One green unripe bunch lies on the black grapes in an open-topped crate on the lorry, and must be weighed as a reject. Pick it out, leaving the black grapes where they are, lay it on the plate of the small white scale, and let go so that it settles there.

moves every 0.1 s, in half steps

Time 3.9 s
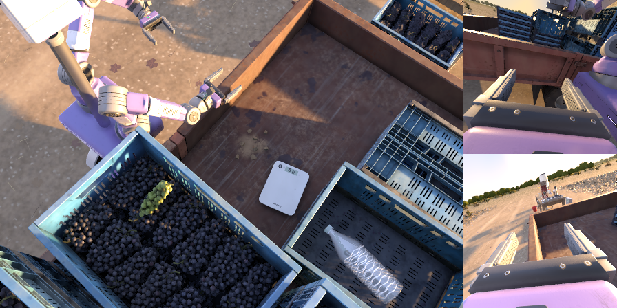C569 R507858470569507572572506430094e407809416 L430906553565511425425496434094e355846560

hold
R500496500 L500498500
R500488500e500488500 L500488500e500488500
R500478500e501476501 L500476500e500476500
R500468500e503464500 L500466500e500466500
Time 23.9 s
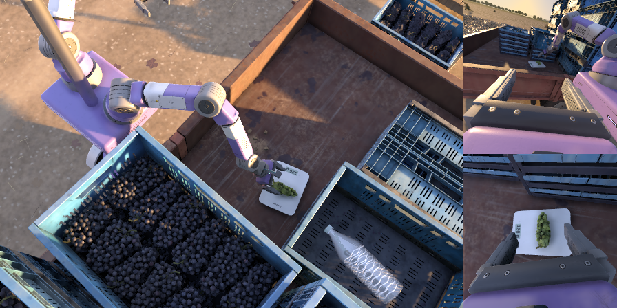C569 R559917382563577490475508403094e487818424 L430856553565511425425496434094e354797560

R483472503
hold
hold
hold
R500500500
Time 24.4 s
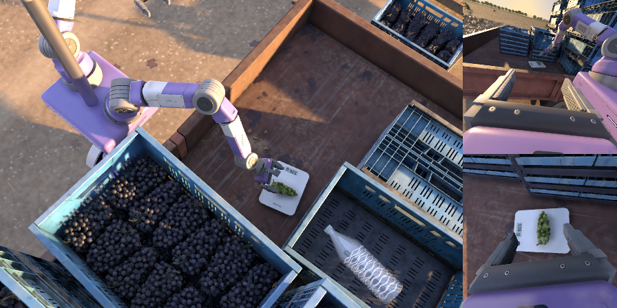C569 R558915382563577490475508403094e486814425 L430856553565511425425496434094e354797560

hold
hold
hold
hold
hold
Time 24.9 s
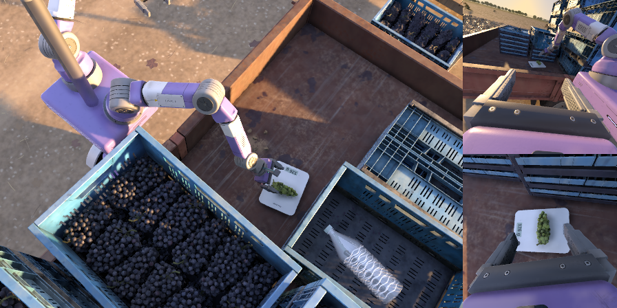C569 R558915382563577490475508403094e486814425 L430856553565511425425496434094e354796560

done
